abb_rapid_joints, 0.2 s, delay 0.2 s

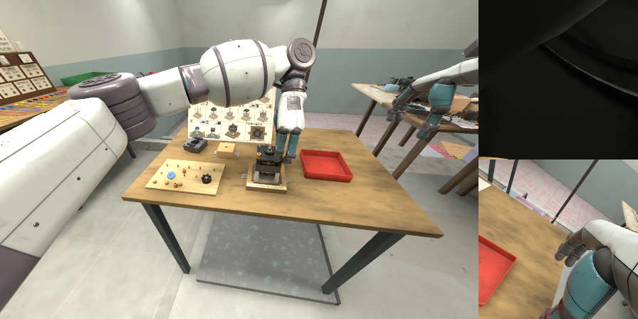R joints -13 105 64 108 83 -70 37, 727 -449 219, -1 0 -100, 100 -5 -1, 90, tips 22 3 153, 34 113 155, 9 113 154. L joints 130 12 -84 79 129 -109 -102, 663 -89 141, 0 0 -100, 100 4 0, 17, tips 21 -39 153, 34 -76 155, 9 -78 155. Torso joints 278. Base. Head 4 38. Camera 265 6 419, 79 6 -61, 7 -100 0
T_ROB_R: MoveAbsJ [-12.6,105.1,64.3,108.2,82.6,-70.5,37.0], vmax, fine, tool0;
T_ROB_R: g_MoveTo 89.8;
T_ROB_R: Set_thumb [21.6,2.9,153.3];
T_ROB_R: Set_index [33.9,113.2,154.7];
T_ROB_R: Set_middle [9.4,112.9,154.3];
T_ROB_L: MoveAbsJ [130.1,12.5,-83.5,78.7,128.7,-109.1,-102.1], vmax, fine, tool0;
T_ROB_L: g_MoveTo 17.5;
T_ROB_L: Set_thumb [21.1,-39.5,153.4];
T_ROB_L: Set_index [33.8,-76.4,154.7];
T_ROB_L: Set_middle [9.3,-78.2,155.0];
Set_torso [277.6];
Set_base [0.0,0.0,0.0];
Set_head [4.3,37.9];

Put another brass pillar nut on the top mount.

T_ROB_R: MoveAbsJ [-12.6,105.2,64.3,108.4,82.6,-70.7,37.2], vmax, fine, tool0;
T_ROB_R: g_MoveTo 90.2;
T_ROB_R: Set_thumb [21.6,2.5,153.2];
T_ROB_R: Set_index [33.8,113.5,154.7];
T_ROB_R: Set_middle [9.4,113.1,154.3];
T_ROB_L: MoveAbsJ [129.7,16.8,-82.9,82.2,129.5,-99.6,-88.4], vmax, fine, tool0;
T_ROB_L: g_MoveTo 16.8;
T_ROB_L: Set_thumb [21.4,-39.6,153.4];
T_ROB_L: Set_index [33.8,-76.3,154.7];
T_ROB_L: Set_middle [9.2,-76.2,154.7];
Set_base [0.0,-0.1,0.0];
